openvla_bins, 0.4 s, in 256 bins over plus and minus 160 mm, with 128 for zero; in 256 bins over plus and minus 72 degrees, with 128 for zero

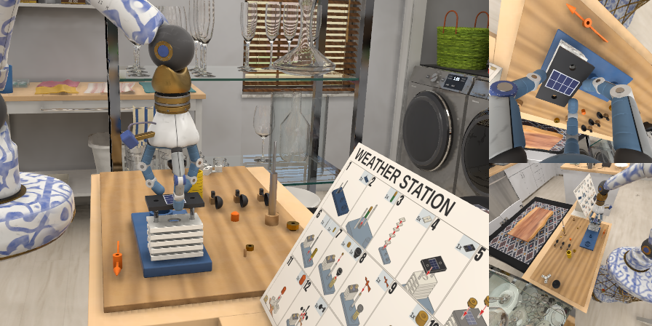R -126 50 969, -3 94 34, -28 -34 90, 54, tips 0 -50 147, 21 18 144, -21 18 145. Base. Camera 1336, 3 -96 -27

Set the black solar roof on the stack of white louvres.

128 135 130 128 128 128 71 128 128 128 128 128 128 128 128 128 128 128 128
